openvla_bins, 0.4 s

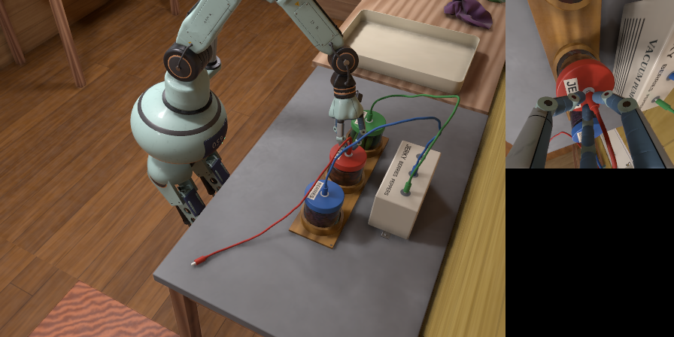R 276 -66 1410, 14 90 41, 44 32 -84, 13, tips 0 -16 147, 12 6 147, -14 4 147. Base. Camera 1106, 0 -70 -71

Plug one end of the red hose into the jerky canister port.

129 125 121 151 121 135 24 128 127 128 140 133 134 115 131 134 128 128 128
